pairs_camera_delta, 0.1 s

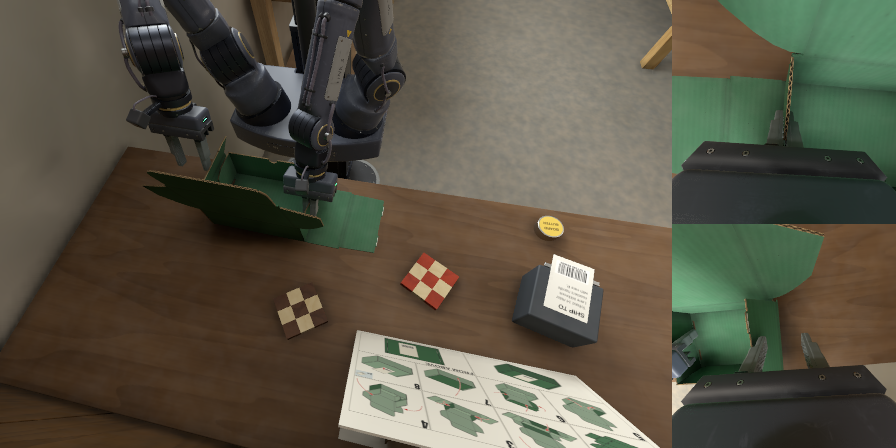R -305 -134 706, -3 69 73, -97 -19 13, 49. L -61 -15 786, -6 76 65, -97 -19 14, 3. Base. Camera 1548, -4 -45 -89

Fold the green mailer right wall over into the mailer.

R: position x=+10 y=+5 z=+6 rotation rx=-5.3 ry=-0.9 rz=+0.7 grip=+40 | L: position x=+0 y=+2 z=+3 rotation rx=+0.0 ry=-0.1 rz=+0.0 grip=-2 | base forward=+0 left=+0 turn_left=+0.0
